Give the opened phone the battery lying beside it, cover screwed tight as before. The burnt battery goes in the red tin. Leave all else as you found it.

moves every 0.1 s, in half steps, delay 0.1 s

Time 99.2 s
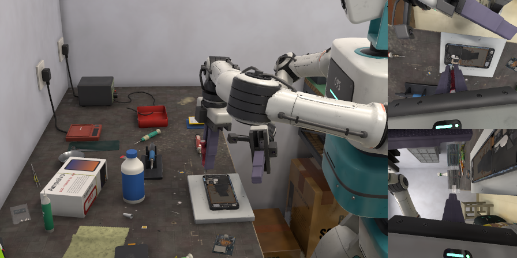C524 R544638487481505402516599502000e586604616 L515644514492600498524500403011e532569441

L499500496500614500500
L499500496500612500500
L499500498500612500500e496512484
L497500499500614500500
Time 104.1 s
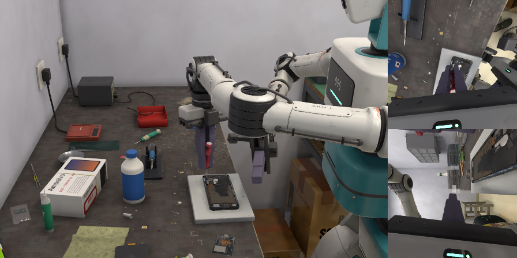C524 R544638487481505402516599502000e586604616 L514644515504600493588500548011e532577447

L497508497500388500500
L499508496498386501500
L499508496500384500500
L500508496500384500500e494498474
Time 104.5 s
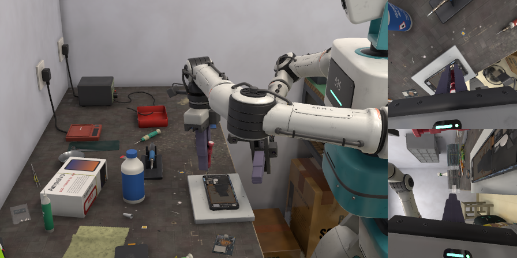C524 R544638487481505402516599502000e586604616 L514644514507600498527500596011e532578444

L500508496500386500500
L502508495498386501500
L502508495497384499500
L503508497499384498500e498492479
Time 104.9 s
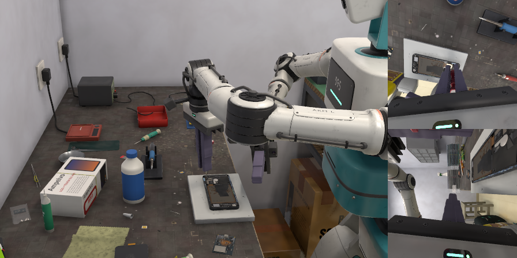C524 R544638487481505402516599502000e586604616 L514644514506600505443499582011e531577438

L503508497499386498500
L504508499499386498500
L504508499497386499500
L504508500498386501500e501490502
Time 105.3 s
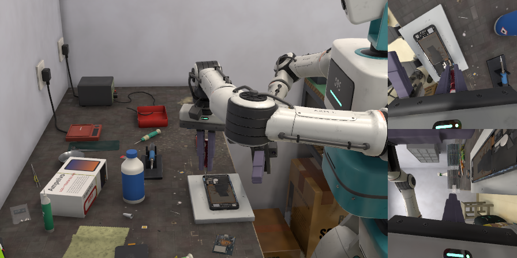C524 R544638487481505402516599502000e586605616 L514644513501600508400500509011e530575434

L504508500500384500500e501484504
L504508500500384500500
L503508503499386498500
L503508503499386498500
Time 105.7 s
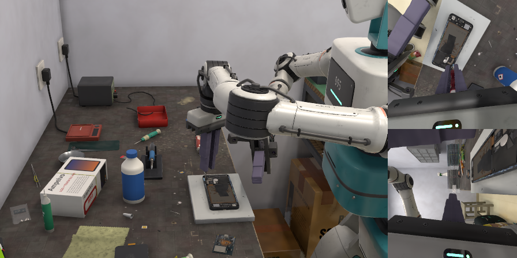C524 R544638487481505402516599502000e586604616 L515644513494600506429500429011e530572435

L501508504502386499500e505490522
L501508504502386499500
L500508504500384500500
L500508504500384500500
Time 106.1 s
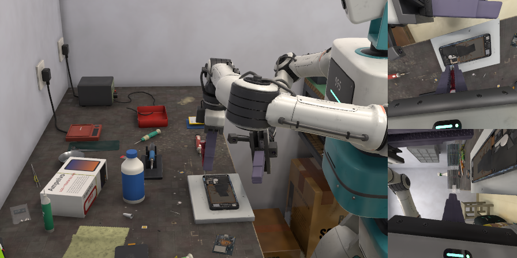C524 R544638487481505402516599502000e586604616 L515644514492600499509500400011e531570441

L499508503502386499500e505498522
L496508501502386499500e505496517
L496508501500386500500
L496508501501394502500
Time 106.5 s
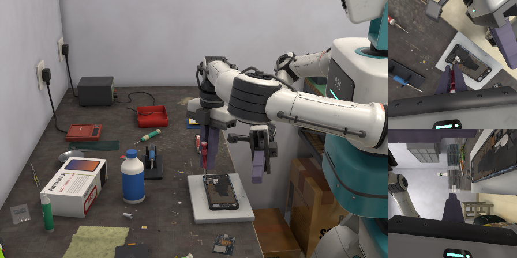C524 R544638487481505402516599502000e586604616 L515644515496600494582500443011e533570446

L497508499501434502500
L499508498500476500500
hold
L500508500
